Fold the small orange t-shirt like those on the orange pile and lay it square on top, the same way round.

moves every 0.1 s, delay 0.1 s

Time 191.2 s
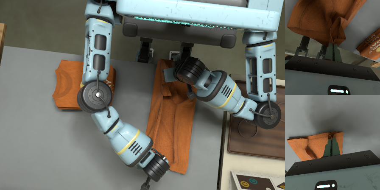C584 R510791213493600496401493512003e463719271 L529775298477597510405480477003e607747262

R505504499500500501500 L515517498502495501500
R505504499 L514517498502495500500
R505505499 L514518498502495500500
R504506499500500501500 L512518497502495500500
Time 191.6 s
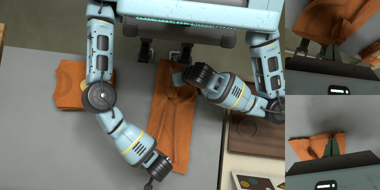C584 R512793212492600496401492512003e467720271 L536783297476596512407480469003e619751267

R503506499 L510516498502496500500
R502505499 L508515499501496499500
R501504499 L505512499
R501503499 L503508499500498500500
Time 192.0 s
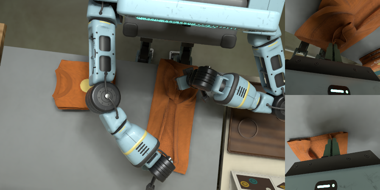C584 R513795212491600496401491512003e469722271 L540790297475596513409482462003e627756272

L502504499
hold
hold
hold
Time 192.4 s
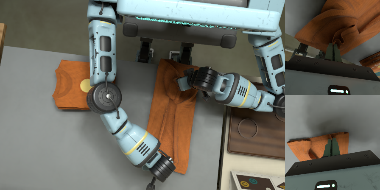C584 R514796212491600496401491512003e470723271 L541793296475596512410482460003e628757273

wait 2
R501500500499500500506 L502500500500500500506
R503501500499500500513 L503500501501500500513
R504501500 L504501501
R504501500500500500508 L505501501500500499508
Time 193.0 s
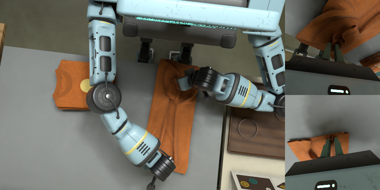C584 R514796212491599495401492512016e470723271 L542793296475596513410482460016e629757273

R504500499 L505501501
R504500499 L504500500
hold
hold
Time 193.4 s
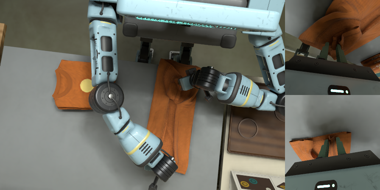C584 R516796211491599495401492512024e472723271 L544793297476596513410483460024e631756274

hold
R505499500499501499500 L505500498500501500500
R510498499498501499503 L510499496500502501503
R514495499498500498500 L514497492499503501500
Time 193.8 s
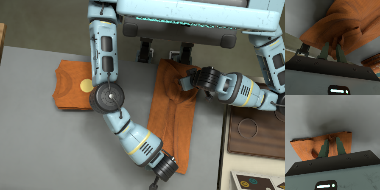C584 R517796211492600495401492513024e472723271 L545793296476596513410483461024e632756275

R513493499498500497500 L517494489498505501500
R507490499498499496500 L517487486497508500500
R500487499498498495500 L515481485495510500500e513477501
R495485500499497494500 L512475483494512499500
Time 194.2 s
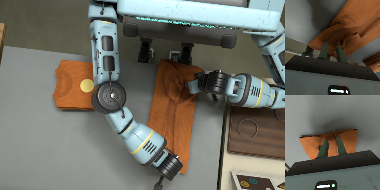C584 R522793211496600492401497512027e473722271 L552790292476596512407481469027e640751278

R493485502500497494504 L510472482495512499503
R492485502500497495500 L507475480495511499500
R491486501499496495500 L505480479495510499500
R490488502499496495500e480490502 L503485477496508500500
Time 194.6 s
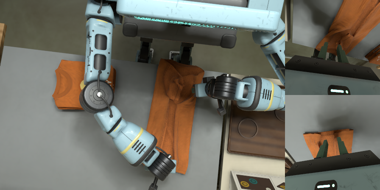C584 R519786211504599491400505508031e464718271 L557779284479597508403480487030e643742277

R488489502499496496500 L501488474497506500500
R487490502499496497500 L500490472498505500500
R486491502500495496503 L500490470497505501504
R484491502500495496500 L500491469497505501500
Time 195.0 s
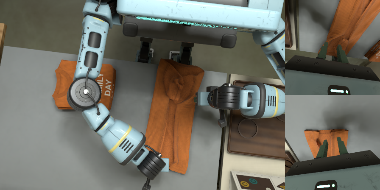C584 R514782212511599489401511501031e454714272 L558773273480598506402480498030e643738275

R483491503499496496500 L500493468497505500500
R485492503499496497500 L499496469497505500500
R486494503499497497500 L499497471498504500500
R489497502500498498500 L500498478498503501500
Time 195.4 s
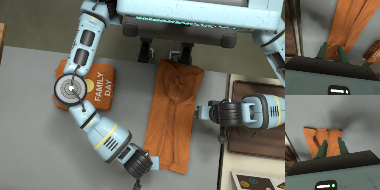C584 R507778213517598489402517494034e445713275 L558770259480598503402479507034e641736274

R492498501500498499500 L500499485
R496499501 L500501492
hold
L500500500
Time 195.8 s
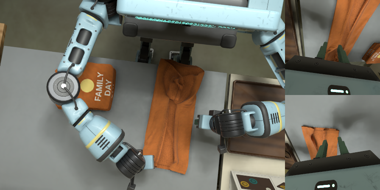C584 R503777214520597489402519492034e440713276 L558769252479598503403479510034e640736273

hold
hold
L499502506501499498500
L497504512502498497500
L494506519504496496500e495500496
